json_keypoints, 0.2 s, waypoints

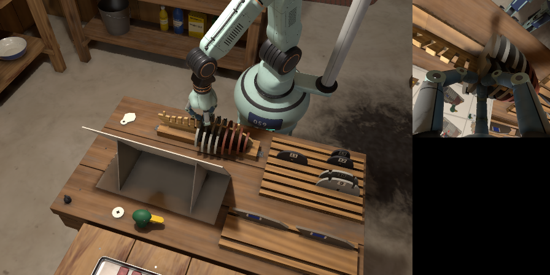R 281 -202 969, -1 4 -100, -1 100 4, 5, tips 0 -14 132, 5 5 132, -8 6 131. Base. Camera 1077 29 1882, -61 -17 -77, -29 96 2
{"arm": {"points": [282.5, -207.1, 1088.6, 281.4, -214.8, 968.2, 281.2, -190.1, 969.2], "thumb": [0.0, -14.3, 132.1], "index": [5.1, 5.4, 132.4], "middle": [-7.6, 5.7, 130.8]}, "base": [0.0, 0.0, 0.000]}

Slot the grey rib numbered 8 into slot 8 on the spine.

{"arm": {"points": [282.1, -206.5, 1086.3, 281.0, -211.9, 966.0, 280.9, -191.9, 966.8], "thumb": [0.0, -12.3, 130.6], "index": [2.1, 3.4, 130.4], "middle": [-5.1, 4.2, 129.3]}}
